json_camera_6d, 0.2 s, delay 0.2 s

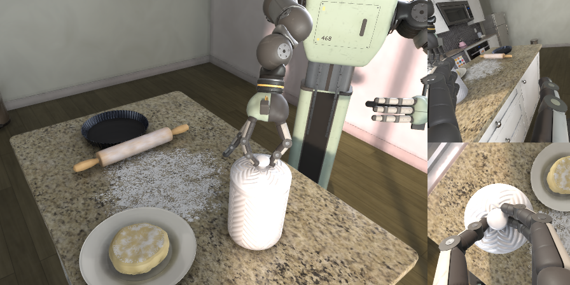R 109 35 784, -9 99 14, -98 -11 14, 24, tips 0 -23 144, 23 12 146, 0 19 146, -23 85 143. L 454 -101 979, -96 -11 26, 28 -20 94, 126, tips 0 76 145, 23 -74 147, 0 -74 147, -23 -74 147. Camera 686, 2 -83 -55
{"right": {"position": [0.109, 0.035, 0.784], "rotation": [-0.155, 0.123, -0.980, -0.984, -0.113, 0.141], "gripper": 0.024, "thumb": [0.000, -0.023, 0.144], "index": [0.023, 0.012, 0.146], "middle": [0.000, 0.019, 0.146], "ring": [-0.023, 0.085, 0.143]}, "left": {"position": [0.454, -0.101, 0.979], "rotation": [0.053, -0.974, -0.220, 0.280, -0.197, 0.940], "gripper": 0.126, "thumb": [0.000, 0.076, 0.145], "index": [0.023, -0.074, 0.147], "middle": [0.000, -0.074, 0.147], "ring": [-0.023, -0.074, 0.147]}}

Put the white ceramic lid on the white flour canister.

{"right": {"position": [0.109, 0.035, 0.785], "rotation": [-0.153, 0.108, -0.982, -0.984, -0.107, 0.142], "gripper": 0.009, "thumb": [0.000, -0.010, 0.140], "index": [0.023, 0.001, 0.142], "middle": [0.000, 0.006, 0.142], "ring": [-0.023, 0.088, 0.140]}, "left": {"position": [0.452, -0.101, 0.979], "rotation": [0.051, -0.975, -0.218, 0.279, -0.196, 0.940], "gripper": 0.126, "thumb": [0.000, 0.076, 0.145], "index": [0.023, -0.074, 0.147], "middle": [0.000, -0.074, 0.147], "ring": [-0.023, -0.074, 0.147]}}
